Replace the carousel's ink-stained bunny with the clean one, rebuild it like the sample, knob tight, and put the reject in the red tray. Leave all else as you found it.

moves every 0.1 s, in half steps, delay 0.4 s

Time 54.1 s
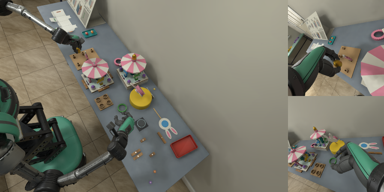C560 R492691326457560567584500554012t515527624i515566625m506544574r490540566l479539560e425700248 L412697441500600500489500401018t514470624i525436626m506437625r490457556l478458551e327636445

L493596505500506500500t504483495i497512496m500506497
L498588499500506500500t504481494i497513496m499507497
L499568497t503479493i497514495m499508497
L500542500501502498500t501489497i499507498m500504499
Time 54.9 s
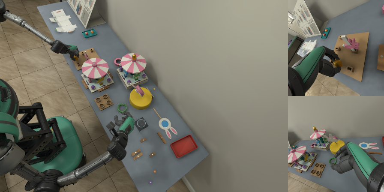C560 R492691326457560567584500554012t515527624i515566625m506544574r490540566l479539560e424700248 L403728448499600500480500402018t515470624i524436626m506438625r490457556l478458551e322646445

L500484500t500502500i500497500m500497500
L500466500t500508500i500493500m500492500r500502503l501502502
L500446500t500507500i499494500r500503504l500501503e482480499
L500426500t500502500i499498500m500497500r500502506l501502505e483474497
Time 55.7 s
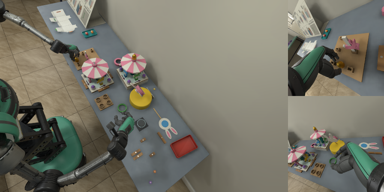C560 R492691326457560567584500554012t515527624i515566625m506544574r490540566l479539560e425700248 L403725449500600500479500402035t515478625i525428626m507429626r490459559l478459553e321645445

L500448500r500500502l500500502
L500472500r500500502
L502490501
hold
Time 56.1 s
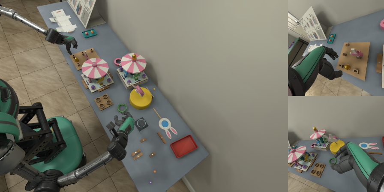C560 R492691326457560567584500554012t515527624i515566625m506544574r490540566l479539560e425701248 L403705448500600500479501402053t514487625i524419626m507419626r490460563l478460557e316641445

Ll501501501
hold
Li500498500m499501499
Lt501505500i498493500m499512496
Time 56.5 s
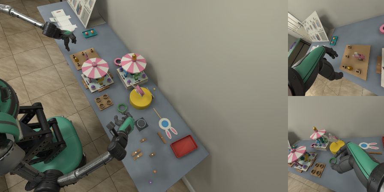C560 R492691326457560567584500554012t515527624i515566625m506544574r490540566l479539560e425701248 L403698449500600500479500402060t515491625i524416626m507416626r490460565l478460559e315639444

Lt501512500i495486500m498530481
Lt500518499i494483499m499536463
Lt500516498i494486497m501526460
Li496493498
Lm501503489
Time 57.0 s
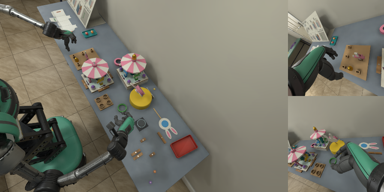C560 R492691326457560567584500554012t515527624i515566625m506544574r490540566l479539560e425701248 L403698449500600500479500402061t515494625i523411626m506424623r490460566l479461560e315639444

Lm500501494
Lm500500495
Lm500499497
hold
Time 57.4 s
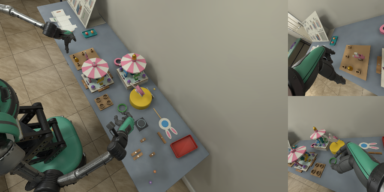C560 R492691326457560567584500554012t515527624i515566625m506544574r490540566l479539560e425701248 L403698449500600500479500402070t515511623i516396624m506457580r490460566l479461560e315639444

hold
L507494492497502496500t500492502i500502501
L517488482495504488500t500486502i500508502
L529480468493506480500t500484501i500511501e498494499
L540474456491508472500t500488500i500512501e497492498
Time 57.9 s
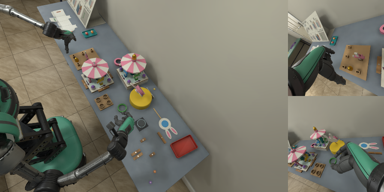C560 R492691326457560567584500554012t515527624i515566625m506544574r490540566l479539560e425701248 L403698449500600500479500402072t515512623i515394624m506456575r490460566l479461560e315639444

L549470449488510468500t500490500i500511500
L550472448487512465500t500488500i500512500
L551472446485512464500t500494500i500511500
L551472446485512464500t500496500i500505500
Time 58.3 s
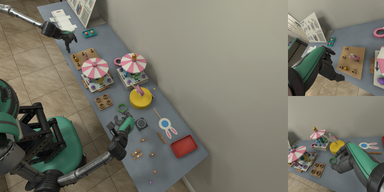C560 R492691326457560567584500554012t515527624i515566625m506544574r490540566l479539560e424700248 L408695443511599496476499403051t515497625i515405626m506456575r490460566l479461560e315638444

L552472449487512465500t500498500i500505500
L551474450487510465500e508498502
L546488455487510465500t500499500e503504502
L541504463488512464500t500491499i500510499m500500498r500500499l500500498e499516502
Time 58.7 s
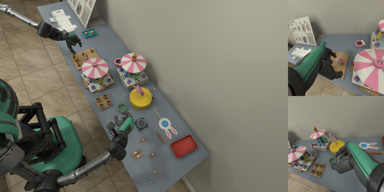C560 R492691326457560567584500554012t515527624i515566625m506544574r490540566l479539560e424700248 L418689433532594486468497405034t515486625i516418626m506456575r490460566l479461560e315639444

L534524476487512465500t500498500i500503500m500500499r499500500l500500499
L525536484488510468500t500501500i500498500l500500501
L517532489490506476500m500500501r500500501l500500501
L510520494493504484500
